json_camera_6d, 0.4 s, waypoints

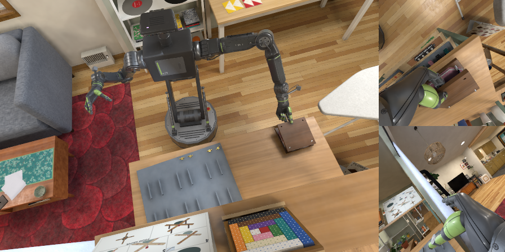R -488 -116 1242, 68 67 -31, -72 51 -47, 96, tips 15 -12 123, 21 106 124, 4 106 125, -13 107 122, -28 104 102. L 608 -19 1356, 27 93 -26, -11 -24 -96, 6, tips 16 -39 123, 23 -60 125, 6 -60 125, -10 -43 56, -22 -42 51. Base. Camera 2226, -14 -40 -91
{"right": {"position": [-0.488, -0.116, 1.242], "rotation": [0.159, -0.544, -0.824, -0.718, 0.510, -0.475], "gripper": 0.096, "thumb": [0.015, -0.012, 0.123], "index": [0.021, 0.106, 0.124], "middle": [0.004, 0.106, 0.125], "ring": [-0.013, 0.107, 0.122], "little": [-0.028, 0.104, 0.102]}, "left": {"position": [0.608, -0.019, 1.356], "rotation": [0.956, -0.291, -0.032, -0.105, -0.242, -0.965], "gripper": 0.006, "thumb": [0.016, -0.039, 0.123], "index": [0.023, -0.060, 0.125], "middle": [0.006, -0.060, 0.125], "ring": [-0.010, -0.043, 0.056], "little": [-0.022, -0.042, 0.051]}, "base": [0.000, 0.000, 0.000]}

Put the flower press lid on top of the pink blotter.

{"right": {"position": [-0.488, -0.116, 1.242], "rotation": [0.157, -0.543, -0.825, -0.717, 0.511, -0.473], "gripper": 0.096, "thumb": [0.015, -0.012, 0.123], "index": [0.021, 0.106, 0.124], "middle": [0.004, 0.106, 0.125], "ring": [-0.013, 0.107, 0.122], "little": [-0.028, 0.104, 0.102]}, "left": {"position": [0.608, -0.012, 1.362], "rotation": [0.956, -0.292, -0.029, -0.032, -0.007, -0.999], "gripper": 0.000, "thumb": [0.020, -0.070, 0.106], "index": [0.021, -0.046, 0.119], "middle": [0.005, -0.048, 0.119], "ring": [-0.010, -0.043, 0.056], "little": [-0.021, -0.041, 0.051]}, "base": [0.000, 0.000, 0.000]}
